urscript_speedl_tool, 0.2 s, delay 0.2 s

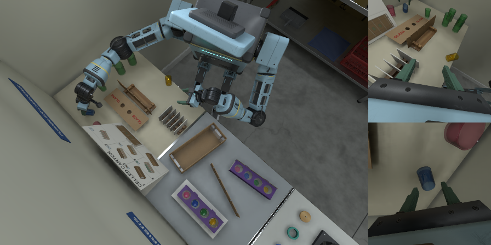R -586 1164 473, -36 93 -11, -11 -16 -98, 57. L -11 1067 511, -74 60 29, 37 0 93, 68. Base. Camera 2054, 0 95 32, 100 0 0

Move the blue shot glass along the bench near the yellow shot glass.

speedl(in_tool([0.036, -0.017, 0.083, 0.00, 0.00, 0.00]), a=5) # right
rq_move(123) # right
speedl(in_tool([0.000, 0.000, 0.000, 0.00, 0.00, 0.00]), a=5) # left
rq_move(97) # left
set_base([0.000, 0.000, 0.00])
